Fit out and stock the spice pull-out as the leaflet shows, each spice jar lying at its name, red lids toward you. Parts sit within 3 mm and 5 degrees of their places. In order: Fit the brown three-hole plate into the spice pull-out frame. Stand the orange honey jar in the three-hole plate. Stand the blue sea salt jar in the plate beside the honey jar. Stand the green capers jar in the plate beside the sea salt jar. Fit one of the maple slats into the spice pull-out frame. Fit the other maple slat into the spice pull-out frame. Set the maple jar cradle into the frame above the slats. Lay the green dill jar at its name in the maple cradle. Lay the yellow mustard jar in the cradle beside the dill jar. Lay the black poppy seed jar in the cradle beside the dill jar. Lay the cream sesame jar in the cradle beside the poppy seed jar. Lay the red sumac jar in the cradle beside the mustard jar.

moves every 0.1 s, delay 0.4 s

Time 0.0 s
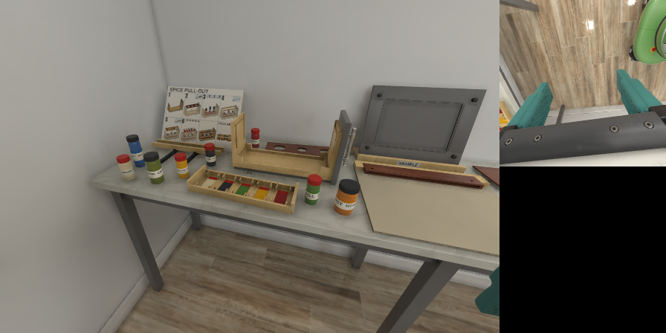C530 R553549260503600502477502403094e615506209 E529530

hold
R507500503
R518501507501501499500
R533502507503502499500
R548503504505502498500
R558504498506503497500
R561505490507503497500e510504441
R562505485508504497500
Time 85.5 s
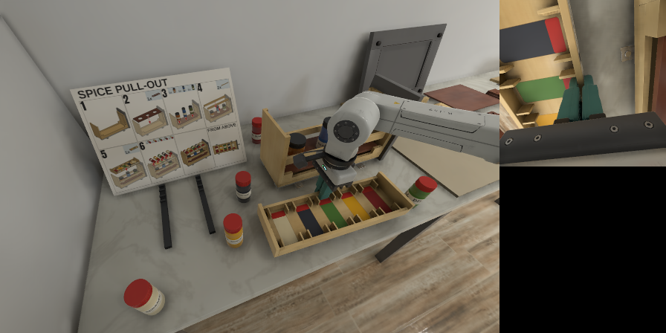C546 R553614334500600501471499596008e622548288 E480546

R504459490500529501500
R503463490500529501500
R503466491500529501500
R504467492500529501500
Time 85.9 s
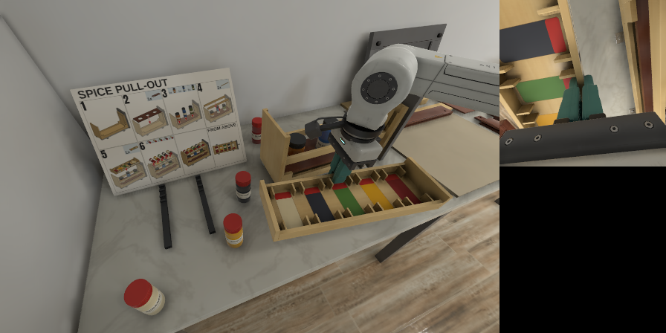C546 R555591329500600502485498599008e626535286 E480546

R504468494500529501500
R503470496500529502500
R503471498500529502500
R504471499500529502500
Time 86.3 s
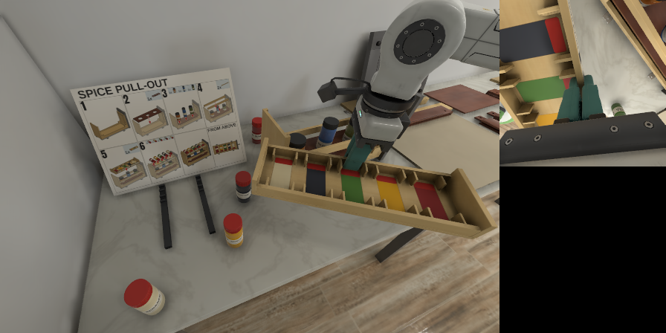C546 R556576325499600503529497596008e628527283 E480546

R505471502500529502500
R506473506500530502500
R506476511500530502500
R506480515500529503500
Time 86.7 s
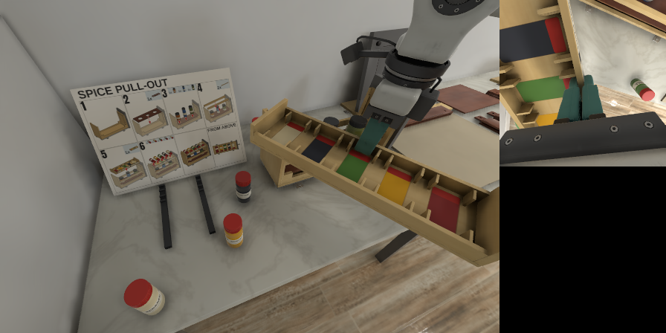C546 R558563323498600504567498574008e629518280 E480546

R506485520500529503500
R507490523500529503500
R506496525500529503500
R506501526500529503500
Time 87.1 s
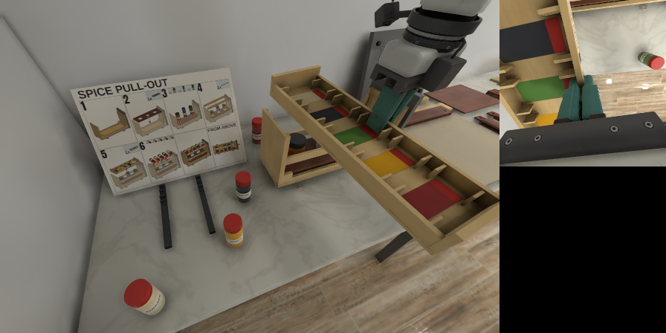C546 R560553327498600506593500538008e629510278 E480546

R505504527501529503500
R505506528501529503500
R505507528500529503500
R505508528500529504500e493509511
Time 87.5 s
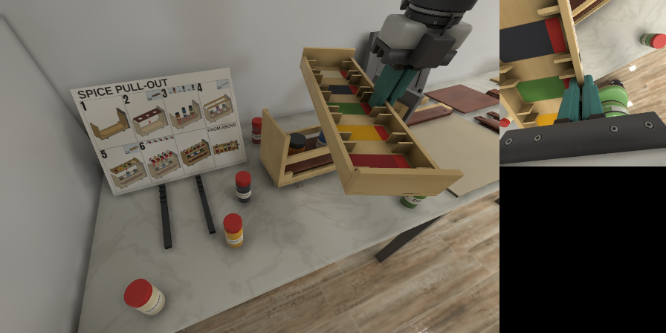C546 R563550337497600506600504494008e627506279 E480546

R505508529501528504500e492509512
R506509531501528503500
R505511531500529503500
R505515528500529504500
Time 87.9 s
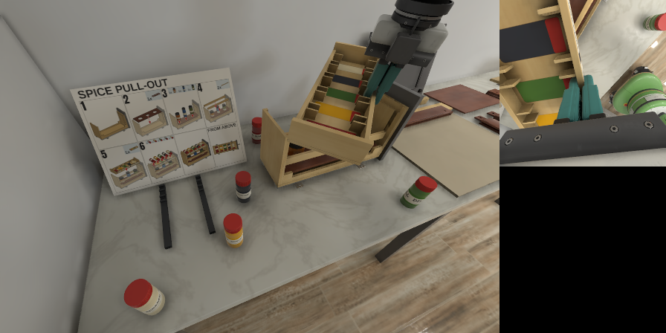C546 R565553349496600508587507452008e623506283 E480546

R504521519501526504500
R502526510501521503500
R500524504500513502500
R499517501
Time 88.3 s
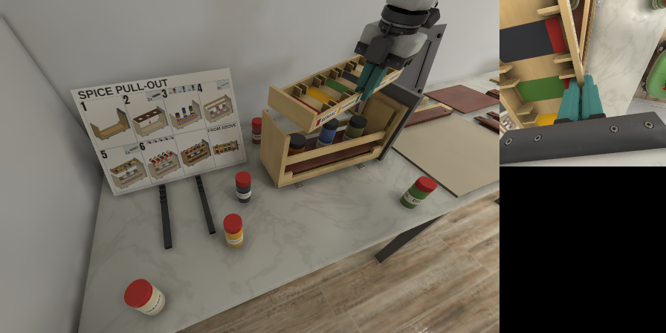C546 R567557360496600509563510423008e619509289 E480546

R500508500501501501500
hold
R500498500501500500500
hold
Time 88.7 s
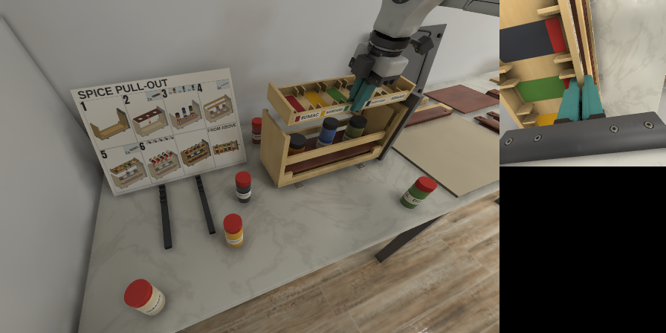C546 R568569366495599510535511407008e617514291 E480546

hold
hold
hold
R500498499
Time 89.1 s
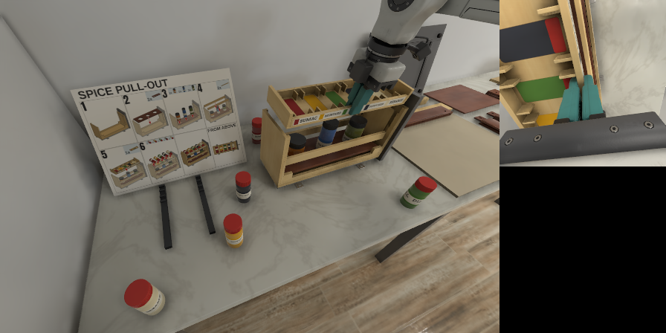C546 R568570366495599510534511407008e618516291 E480546

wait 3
R501501500502500501500
R501504501503500501500
R501506500502500501500
R500505500
hold
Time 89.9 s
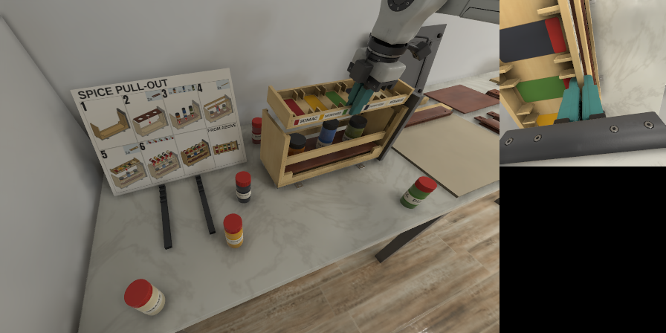C546 R568570366495599510534511407008e618516291 E480546

R501500501
R501501500501500499500
hold
R500500498500500499500
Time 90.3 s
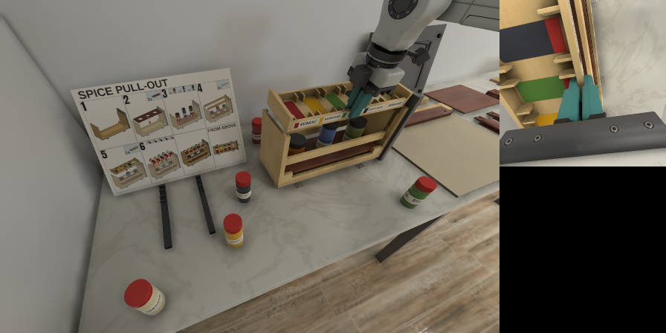C546 R569573366494599512534514407008e619517291 E480546

R500500498499500499500
R500499499496500498500
R500498500494500498500
R500500500494500498500
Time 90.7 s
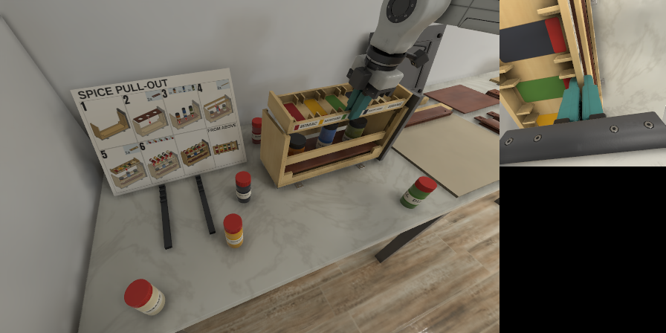C546 R569574366495599512534513407008e619517291 E480546

R500502500495500498500
R500505501
R500508501
R500507500
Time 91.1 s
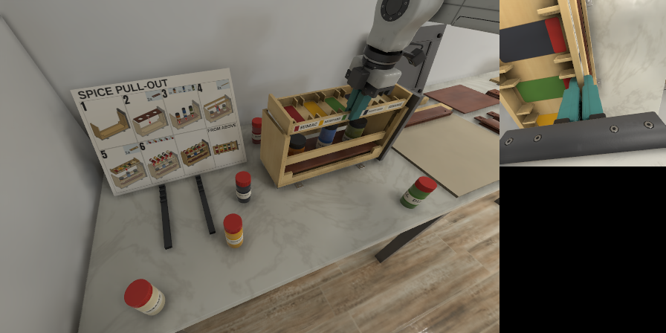C546 R569574366497600506535507407008e616517293 E480546

R500505500
hold
hold
hold
